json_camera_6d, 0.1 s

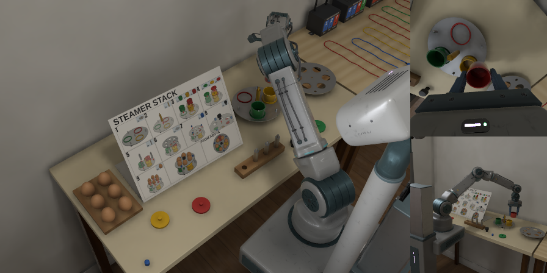R 252 -241 1643, 1 66 75, 19 -74 65, 54. Base. Camera 1187, 0 -66 -75
{"arm": {"position": [0.252, -0.241, 1.643], "rotation": [-0.981, -0.138, 0.135, 0.193, -0.737, 0.648], "gripper": 0.054}, "base": [0.000, 0.000, 0.000]}

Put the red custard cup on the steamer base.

{"arm": {"position": [0.198, -0.243, 1.634], "rotation": [-0.981, -0.143, 0.129, 0.193, -0.740, 0.645], "gripper": 0.050}, "base": [0.000, 0.000, 0.000]}
